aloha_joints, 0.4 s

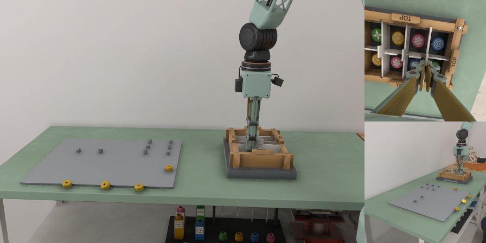R joints 15 21 132 1 27 -53, 540 -133 86, 1 1 -100, -61 79 0, 3. Torso joints 22. Base. Camera -93 950 530, 62 -73 -29, -76 -65 0
[0.260, 0.360, 2.309, 0.018, 0.465, -0.930, 0.02, 0.022, 0.000, 0.000, 0.000]

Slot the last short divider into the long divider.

[0.259, 0.374, 2.317, 0.018, 0.443, -0.931, 0.00, 0.022, 0.000, 0.000, 0.000]
